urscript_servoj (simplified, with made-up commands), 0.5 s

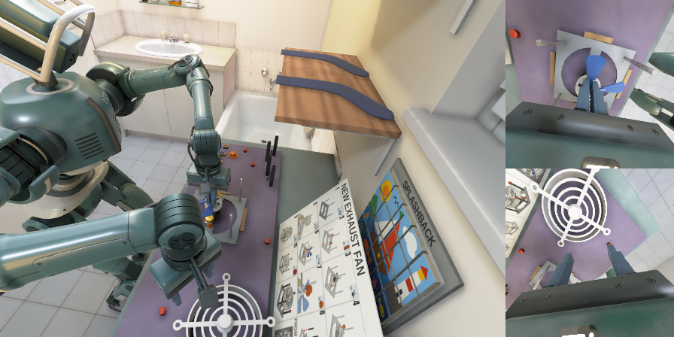R joints 118 52 -112 82 -73 93 62, 510 -344 182, -1 0 -100, -58 -82 0, 63. L joints 110 -2 -110 75 -65 75 -21, 469 -72 114, 3 -2 -100, -100 1 -3, 4. Torso joints 327. Base. Camera 622 -532 675, -6 75 -66, 99 15 7
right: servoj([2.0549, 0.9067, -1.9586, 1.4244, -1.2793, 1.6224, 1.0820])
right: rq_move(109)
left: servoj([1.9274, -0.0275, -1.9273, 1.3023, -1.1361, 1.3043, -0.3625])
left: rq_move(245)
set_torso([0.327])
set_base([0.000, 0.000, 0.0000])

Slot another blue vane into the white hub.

left: servoj([1.9092, -0.0298, -1.9390, 1.3083, -1.1509, 1.2846, -0.3558])
left: rq_move(255)
